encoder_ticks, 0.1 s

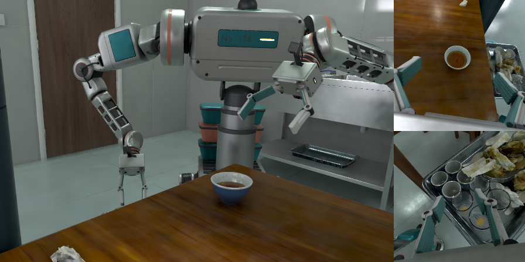R joints -32 68 -45 113 -65 -50 -41, 255 -396 539, 76 16 -63, 20 -98 0, 64. L joints 81 30 -71 111 -142 73 6, 619 -22 922, 44 -58 -68, -80 -60 0, 144. Torso joints 207. Camera 1373 -193 1093, -97 2 -25, 1 100 3
1689,2818,1537,3330,1308,1478,1584,64,2970,2385,1242,3310,437,2875,2120,144,207

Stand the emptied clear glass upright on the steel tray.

1639,2905,1525,3418,1351,1386,1614,101,2971,2385,1242,3310,437,2875,2120,144,206
